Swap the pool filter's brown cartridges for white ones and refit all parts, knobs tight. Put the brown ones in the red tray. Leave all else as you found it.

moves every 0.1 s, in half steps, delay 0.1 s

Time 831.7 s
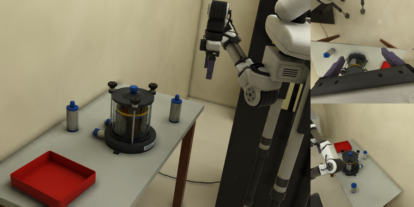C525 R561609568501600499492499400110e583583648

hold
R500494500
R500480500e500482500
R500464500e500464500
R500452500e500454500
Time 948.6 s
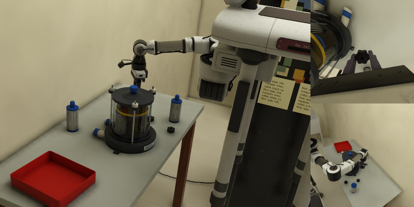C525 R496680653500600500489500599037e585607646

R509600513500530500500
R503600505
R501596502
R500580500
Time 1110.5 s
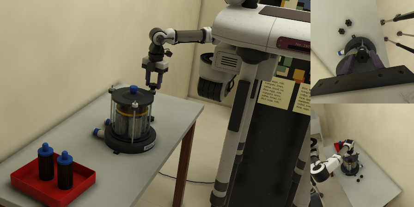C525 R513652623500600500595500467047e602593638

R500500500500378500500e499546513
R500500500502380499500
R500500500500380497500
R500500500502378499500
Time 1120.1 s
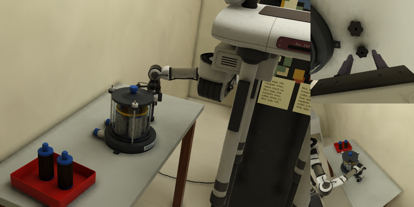C525 R515707655500600500503500600056e603634639

R498534501
R500528500
R499518498
hold
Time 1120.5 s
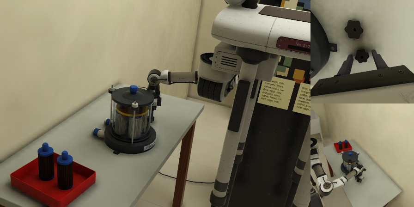C525 R515713655500600500503500600056e602637639

hold
R501498502501500502460
R501498502501500502460
R500500500500500500460
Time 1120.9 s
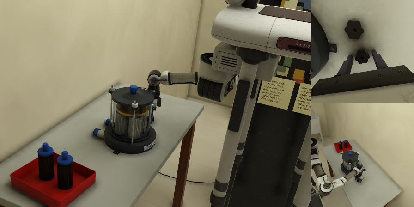C525 R515713655500600500503500600056e603637638

hold
hold
R500500500500500500460
hold
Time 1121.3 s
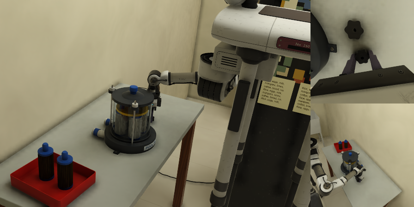C525 R515713655500600500503500600038e602637638

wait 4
R500486500
R500468500
R500442500
R499420498e503466505
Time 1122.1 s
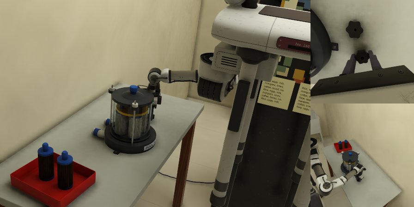C525 R515706655500600500503500600038e603633639

R500406500e503460505
R500402497e505458504
R497402495500492500500
R489402491500480500500
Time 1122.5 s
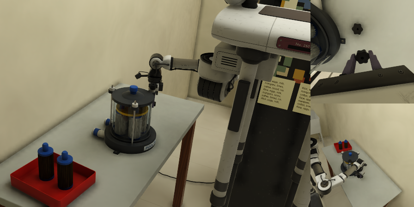C525 R515686655500600500501500600038e604624640

R477402482499458498500
R466402473499434498500
R454402464499412498500
R448404458502398499500
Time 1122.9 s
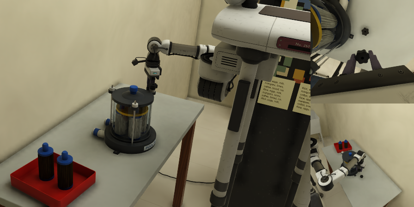C525 R508665650500600500458500591038e598613643

R447406457502392499500
R446412455499392498500e441442510
R444430456499392498500e441446507
R444454456500392500500
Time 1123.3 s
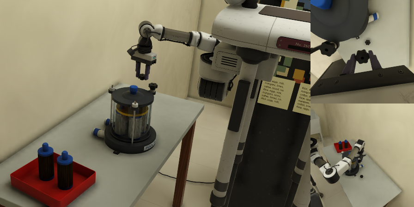C525 R497647641500600500406500535038e586602645

R445480458500392500500e443482506
R445494458499390498500e445482505
R445500458502390499500e442490505
R445500458502392499500e439510507
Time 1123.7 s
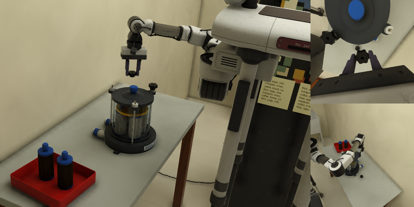C525 R485644632500600500409500458038e573599646

R448500458500392500500e435518505
R445500458500392500500
R448500458502394499500
R452500460502400499500
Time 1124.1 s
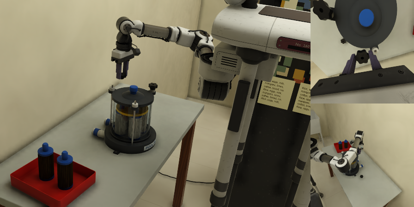C525 R474644623500600500465500406038e560602647

R461504469500418500500
R471510477500440500500
R483520487500468500500
R492524496500486500500
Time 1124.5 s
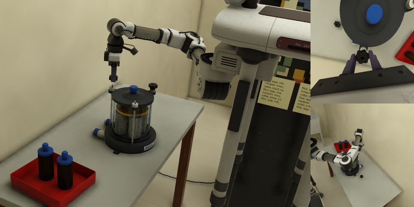C525 R468647618500600500510500400038e552605646

R498518501
hold
hold
hold
R502500499
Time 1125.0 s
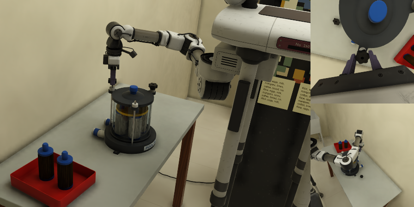C525 R468649618500600500512500401038e552606646

hold
R502502499
R500506500
R500510500
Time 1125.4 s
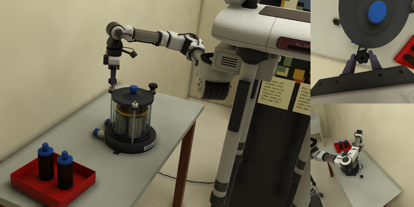C525 R468649617500600500512500401038e552606646

R500510500
R500510500
R500510500
R500508500
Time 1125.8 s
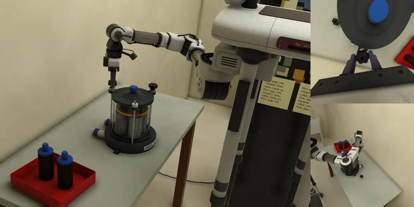C525 R468652618500600500511500401038e552607646

R500500500
hold
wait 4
R500500500501508502500
R499500498501548502500
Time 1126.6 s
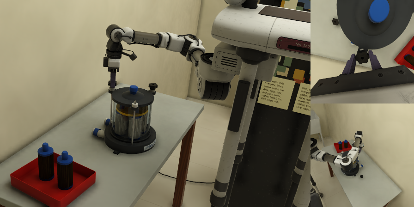C525 R468652618500600500511500401038e552607646

R500500497501592502500
R500500497500614503500
R499500498498620501500
R499500498498622501500
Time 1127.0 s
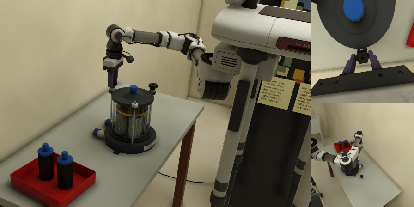C525 R468652617500600500449500414038e552604646

R499500498500622503500
R499500498500620503500
R499500498498620504500
R497500500498622504500
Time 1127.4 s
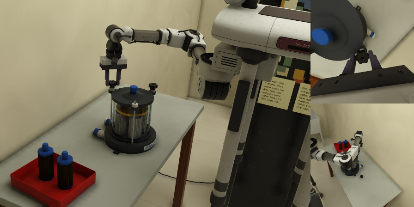C525 R468652617501600501401501484038e552599645

R497500500498622504500
R497500500499620506500
R498500501501620504500
R498500501501622504500
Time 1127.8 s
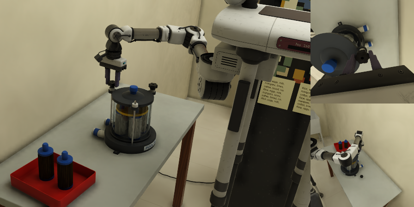C525 R467652617501600500424501565038e553594644

R498500501501622504500
R498500501501620504500
R498500501502620503500
R501500502501620502500e503478493
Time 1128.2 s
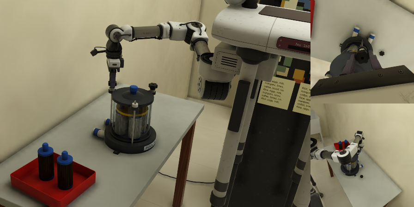C525 R467652617500600500501500600038e554588642

R501500502500622503500e501506502
R501500502500622503500
R501500502500620503500e503492498
R500500500500620503500e501504502
